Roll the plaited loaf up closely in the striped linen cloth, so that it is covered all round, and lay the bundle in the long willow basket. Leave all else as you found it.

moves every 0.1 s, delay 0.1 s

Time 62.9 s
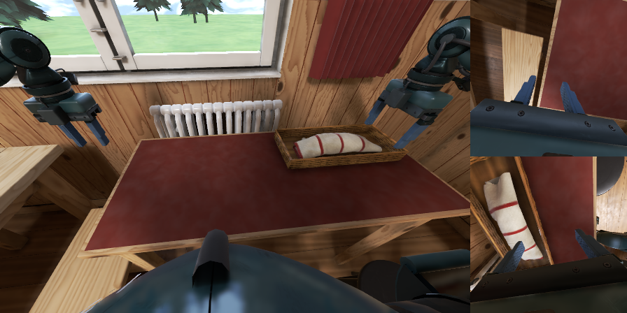C544 R603567341500600501509501400101e628533273 L405570333500600500600500508050e376537267 E494544

hold
hold
hold
hold
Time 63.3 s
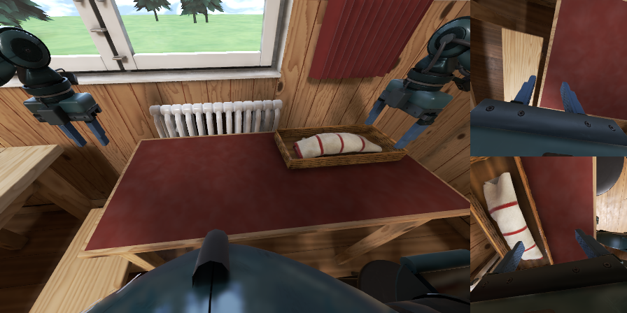C544 R603568341500600501509501400101e628533273 L405570333499600500600500508050e376537267 E494544

hold
hold
hold
hold
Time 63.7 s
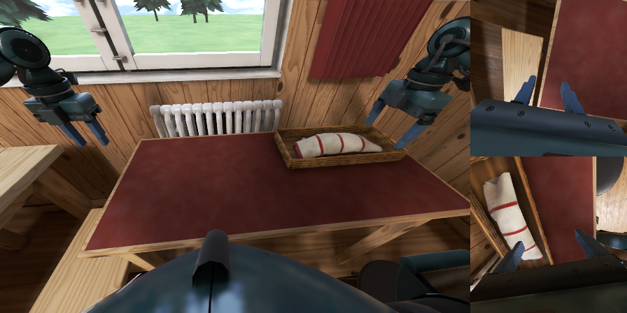C544 R603568341500600501509501400101e628533273 L405570333499600500600500508050e376537267 E494544

done
